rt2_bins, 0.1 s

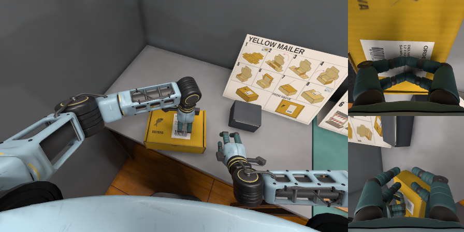R 360 -165 920, 79 1 -61, -61 -1 -79, 22, tips 19 -19 131, 19 19 131, -19 19 131, -19 -19 131. L 439 -8 870, 1 0 -100, 100 1 1, 0, tips 19 5 107, 19 -6 107, -19 -6 107, -19 5 107. Base. Head 6 59. Camera 120 5 1468, 51 5 -86, 10 -99 0

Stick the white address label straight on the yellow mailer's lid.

0 128 128 128 128 128 128 204 128 128 128 128 128 128 128 128 128 128 128 128 135 132 128 128 128 128 255 128 128 128 128 128 128 128 128 128 128 128 128 128 128 128 128 128
